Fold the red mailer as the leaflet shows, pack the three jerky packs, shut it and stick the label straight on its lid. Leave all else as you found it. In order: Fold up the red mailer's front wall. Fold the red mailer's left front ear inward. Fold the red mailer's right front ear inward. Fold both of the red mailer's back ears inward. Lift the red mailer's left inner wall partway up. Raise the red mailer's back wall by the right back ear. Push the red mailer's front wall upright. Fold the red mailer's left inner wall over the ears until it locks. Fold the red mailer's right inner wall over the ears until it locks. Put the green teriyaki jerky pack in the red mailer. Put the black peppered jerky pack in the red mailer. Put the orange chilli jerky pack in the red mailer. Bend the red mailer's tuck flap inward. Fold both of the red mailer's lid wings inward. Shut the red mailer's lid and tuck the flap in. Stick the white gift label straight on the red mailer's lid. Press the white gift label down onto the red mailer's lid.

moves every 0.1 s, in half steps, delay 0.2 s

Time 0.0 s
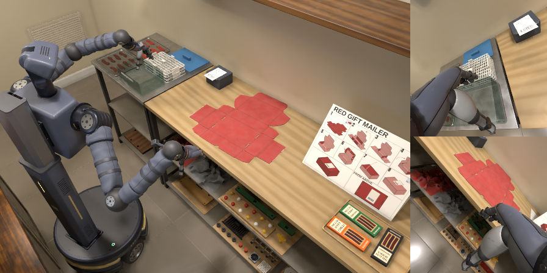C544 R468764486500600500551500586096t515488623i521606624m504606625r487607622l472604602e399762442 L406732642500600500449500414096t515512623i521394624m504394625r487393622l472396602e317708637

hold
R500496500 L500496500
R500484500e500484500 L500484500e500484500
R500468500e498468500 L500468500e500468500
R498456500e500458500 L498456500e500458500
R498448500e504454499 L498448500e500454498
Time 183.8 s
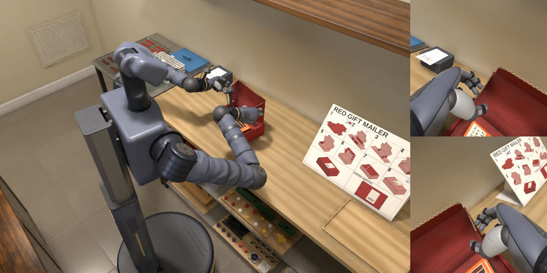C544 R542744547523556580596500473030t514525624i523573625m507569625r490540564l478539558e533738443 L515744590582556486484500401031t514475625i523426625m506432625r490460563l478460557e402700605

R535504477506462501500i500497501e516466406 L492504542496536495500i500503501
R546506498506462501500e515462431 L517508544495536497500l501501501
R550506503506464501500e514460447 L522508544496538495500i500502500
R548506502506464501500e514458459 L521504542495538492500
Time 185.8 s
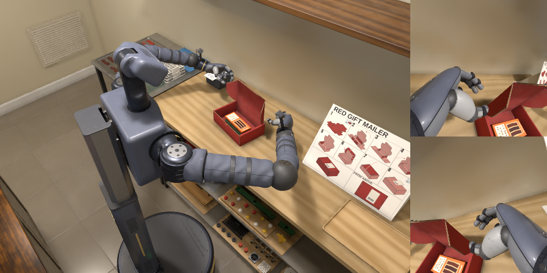C544 R563746538452542577585499553032t515524624i523571625m507571625r490540566l479539560e549700416 L517746613549542423415501447034t514478625i523429626m506429625r490460566l479461560e408695605

R472500541t500498501l500500501 L524500454t501500500
R474500538t500497501m500501501l501500500 L521500459t501499500i500501500
R477500533t500498501 L519500465
R482500529t500501500i500497500m500497500 L518500471t501496500i500503500m500503500
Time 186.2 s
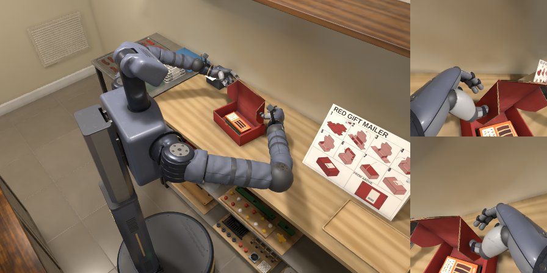C544 R556747549452543577585498553031t515525624i523570625m506571625r490540566l479539560e548709422 L523747602549542424415502447034t514478625i523429626m506430625r490460566l479461560e410696605

R487500525t501506499m500497499r500500499l500500499 L517500477t501492498i500504499m500503499r500499500
R492500521t502515497i499493499m500493498r500500497l500500498 L518498483t502484496i500508498m500507498r500500497l500500497
R494500520t502508499i500497500m500497499l500500497 L516498486t502485496i500508498m500507498
R497500517t501503500r500500497 L514500490t502491498i500506499m500505499r500500497
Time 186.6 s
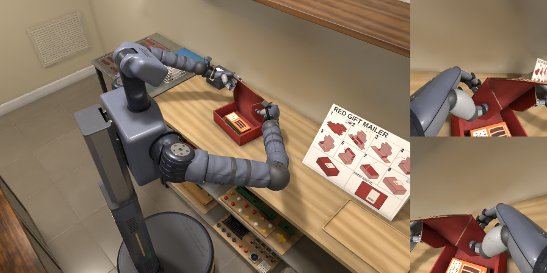C544 R552747555452543577584498553028t514526624i523569625m506569625r490540566l479539559e547714427 L527747596549542424415502447027t514473624i523432625m506432625r490460566l479461560e412696605

R497498512t501503500i500497500m500497500r500501498l500501498 L511500490t501493498i499505499m500505499r500499497l500499498
R498498511t501504500 L511498490t501493498i499506499m500505499l500499498
R500500512t501505499i500497499 L510498492t501492498i499506499m500505499l500499498
R503500511t502506498i500497499m500497499 L509498494t502491498i500506499m500505499r500499498
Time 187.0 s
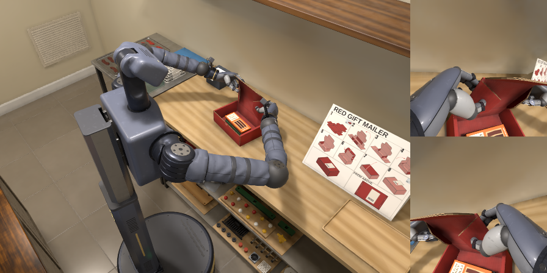C544 R552747559452543577585498553018t514532623i523565625m506565624r490541562l479539556e546715430 L530747594549542424416502446013t515465622i523437624m506437623r490460562l479460556e414696605

R502498508t501506498i500496499m500496499r499500499 L508500498t502490498i500506499m499505499l500500499
R501498506t501506498l500500499 L507500500t502489497i499506499m499505499l500500499
Rt501506499i499497499m500497499r500500499 Lt501489496i499506498m500505498r499499499l500500499
Rt502506499i499496499m500497499r500500499 Lt501487495i499507497m500506498
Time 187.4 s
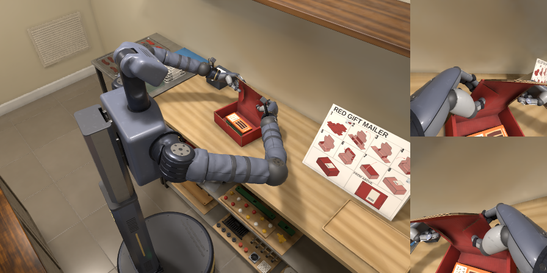C544 R552747561452542577585498553010t515537622i523562624m506562624r490541562l479540556e546714432 L532747593549542424415502447004t515461622i523442624m506442623r490459559l478459554e416697605

Rt502507498i499496499m500496499r500501499 Lt502486495i499508497m500506498r500499498l500499499
R500500500t502507498i500495499m500495499r500501498l500501499 Lt501489496i499506498m500504499r500499498l500499498
Rt502509498i500494499r500501498l500501498 Lm500505498
Rt502510496m499494498r500501498 Lt501488496i499507498
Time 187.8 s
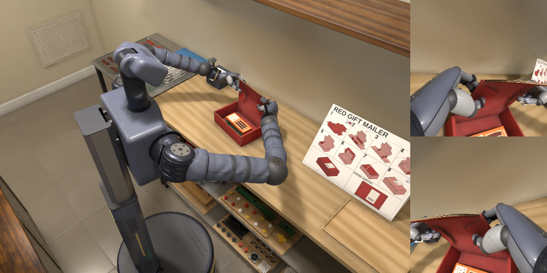C544 R552747561452542577585498553005t515540622i523560624m506560623r490541560l478540555e546714433 L532747593549542424415502447002t515460622i523443624m506443623r490458558l478459553e417697605

R497500501501500498500t502513496i499493498m499493498r500501498l500500498 L499498497502500497500r500500499
R489500495507500488500t502514495i499492497m499492497 L491500492507502488500t501486495i499508498m499507498
R479502489514500478500t503515494i499491497 L481502486514502478500t502483493i499510497m499508497
R472504485519500474500t503517493i498490497m500491496 L475504480517500473500t502480491i499511496m499509496
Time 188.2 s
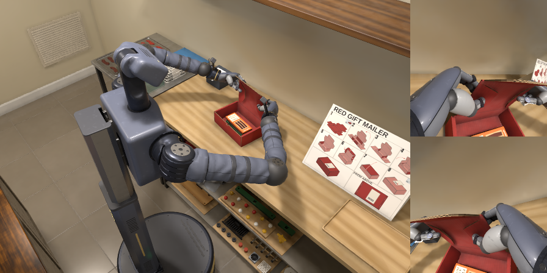C544 R552747561453543577585496553004t515540622i523559624m506558624r490543558l478541552e546715432 L532747593550542424415504447002t515460622i523443624m506443623r490457556l478458551e416697605

R470506484521500471500t503518493 L473506479519500469500
R471508486520500468500t503519492i498489496m500490496 L474510481518500467500t502479491i498512495m500510496
R472512488520500468500t503520491i499488495r500500499 L476514482518500467500
R472516488522500469500t503521491i499487495m499489495 L476516482520500468500
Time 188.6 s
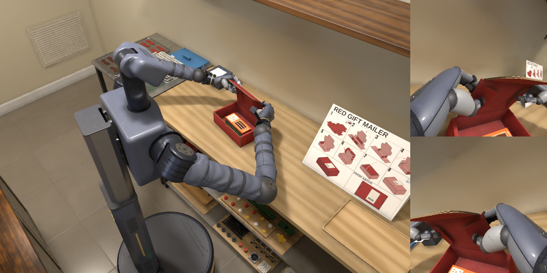C544 R547747557462541583581472551003t515540623i523559625m506558624r490543557l478541552e538733426 L527747589558541430419528449001t515460622i523443625m505444623r490457556l478458551e407707604

R472518488522500469500 L476518482519500469500
R472520488520500468500 L476522482519502469500e487544483
R474522489519500469500 L477524483520502468500e492538483
R478524491519500469500 L481526486520500468500
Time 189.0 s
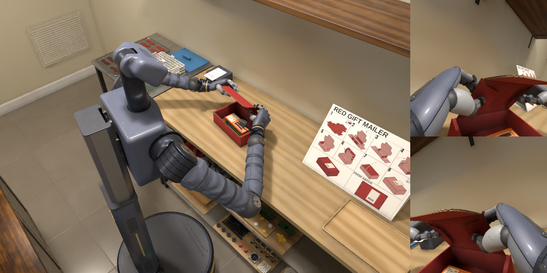C544 R542750554471536589571446545003t516540623i524559625m507557624r490543557l478541552e525750423 L522750586567536435428553455001t516459623i523443625m506444624r490457556l478458551e400719600

R479526492520500468500 L482528487519498469500
R481528493519500469500 L484530488518500471500
R484528495516500475500t501516493i498490496m499492496l500501499 L486530492516500475500t500485494i498510497m499507497
R491518499t500506498i499497499m500497499l500501500 Lt500495498i499503499m500503499
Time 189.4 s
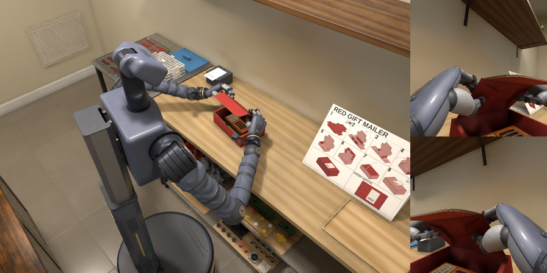C544 R538754551479528594556425535003t516540623i524559625m506557624r490543557l478541552e511761424 L518754584575528440444575465001t516459623i523443625m506444624r490457556l478458551e399727596

R500506500499500502500t500499500i500501500m500501500l500500501 L500508500499500502500t500501500i500499500m500499500
R505500496495500508500t500498500i500502500m500502500l500499501 L500502504495500508500t500502500i500498500m500498500
R505500492494500510500t501500500i500501500m500500499 L495502508493500512500t501500500i500500499m500500499
R510500485493500512500t500499500i500501500m500500499 L490500515493500512500t500500499i500500499m500501499
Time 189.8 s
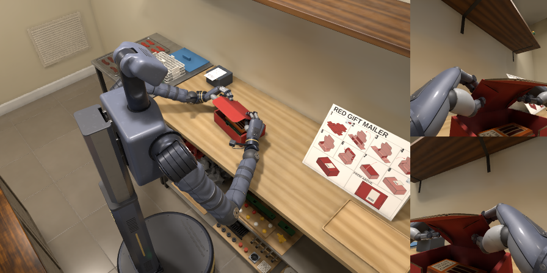C544 R537756551481526595551421532006t515539623i524560625m507559625r490543556l478541552e506764425 L516756583577525441449580468005t516461623i523441625m506442625r490457556l478458551e399731594

R514498481493500512500t500496500i500503500m500503500r500500501 L489498521493500512500t500503500i500497500m500499499r500500501
R518496478493500512500t500488500i500511500m500510500r500498504l501500502 L487496528493500512500t499512500i500489500m500491499r500502504l501501504
R520492475493500512500t500486500i500511499m499510499r500499504l502498503 L485492531493500512500t499515501i500488500m500490500r500501503l500501504
R525490471493500512500t499488500i499509499m499508499l501499505 L484490537494500513500t499511501i500490500m499491500r500503504l501503504
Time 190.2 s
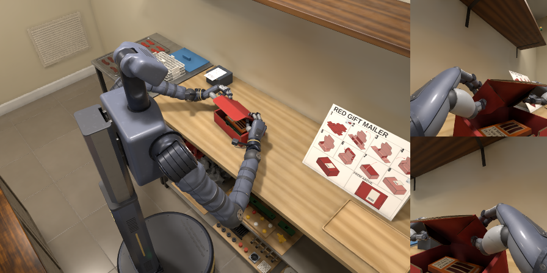C544 R539756547478529593558427536017t516533624i525565625m507565625r490542557l478541552e509762421 L515756587574528440442573463014t516466623i524436625m507437625r490458557l478459552e397728596

R530490467493500512500t499496500i499501500m500502500r500498504 L483488542493500512500t500504501i500494500m499496500r500501505l501502503
R540488459493500512500t500501501l500500504 L482488552493500512500t500499500i500502500m500501500l501501504
R542488455494498510500i499496501m500497501r500499503l500500502 L479488556494500510500i500505500r500499503
R528490470497498505500i500497500r500500502 L487492536r500500502
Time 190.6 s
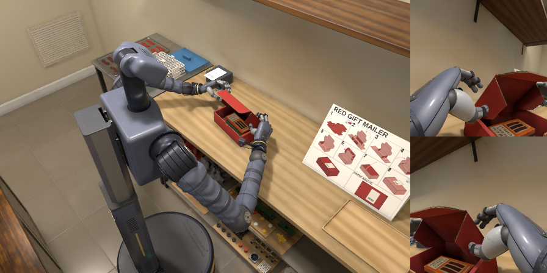C544 R545754541476532592565435540038t515521624i524575625m506574625r490540563l478540557e516757414 L511754595572532438436565459038t515478624i524424625m506427625r490460563l479461557e395722598

R508496491499500502500t500501500m500498500l500500501 L495498511499500502500m500501500
Rr500501501 Lr500500501
Rr500501501
L501498498
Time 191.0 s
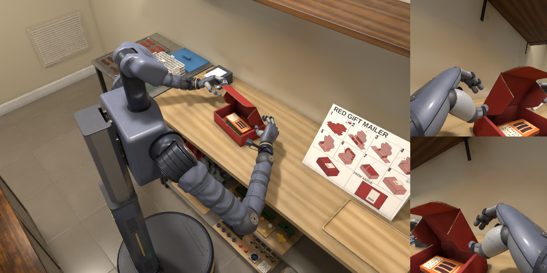C544 R550753536474533591567439542033t515523625i524571625m506571625r490539565l478539559e521751407 L509753602570533437433562458032t515477624i524429625m506429625r490460565l479461559e394719599

R502502497 L505498496500502500500 B500500502
R503502492500502500500 L508500495 B500500506
R504500490 L509502494500502500500 B500500511
R505498489500502500500 L511500493500502500500 B500500515
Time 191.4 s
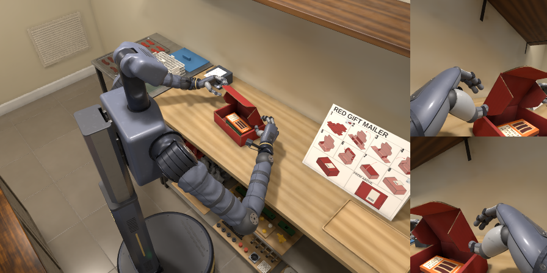C544 R550753536474533591567438542032t515523624i524571625m506571625r490540566l478539560e521751408 L509753601570533437433562458032t515477624i524429625m506429625r490460566l479461559e394719599

R507498485500504500500 L515500491500504500500 B500500517
R512500479500504500500 L522500486500504500500 B500500519
R515502474500506500500 L528500483500506500500 B500500520
R515500472500506500500 L532500483500506500500 B500500521
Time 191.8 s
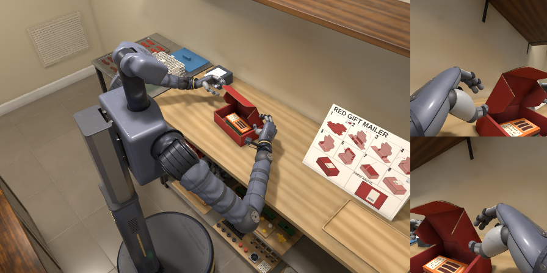C544 R548753538472533590566439543032t515523624i524571625m506571625r490540566l478539560e522751409 L505753603571533438434562457032t515477624i524429625m506429625r490460566l479461559e391720598

R515500469500506500500 L533498482500506500500 B500500520
R516500469500506500500 L533498480500506500500 B500500518
R515500471500508500500 L533500480500508500500 B500500514
R517500473500508500500 L531500481500506500500 B500500511
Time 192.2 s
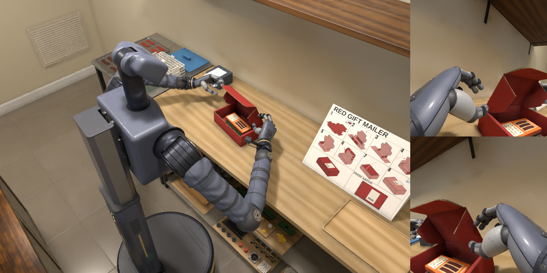C544 R547753540470533590565439544032t515523624i524571625m506571625r490540566l478539560e524751410 L504753605572533439435562456032t515477624i524429625m506429625r490460566l479461559e389722596

R515500476500506500500 L525500485502504501500 B500500507
R510498482 L520500488500504500500
R507500485500502500500 L518500491500504500500
R507500488500504500500 L515500492
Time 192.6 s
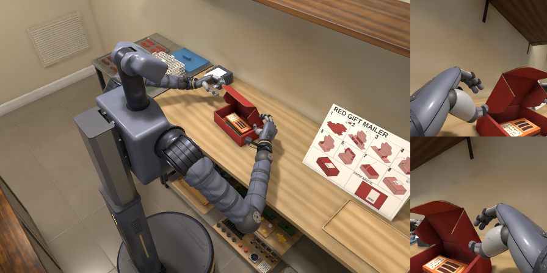C544 R548753538472534590566439543032t515523624i524571625m506571625r490540566l478539560e523751409 L506753603571533438434562457032t515477624i524429625m506429625r490460566l479461559e390723595

R505500491 L509500495500502500500
L503500497
hold
hold
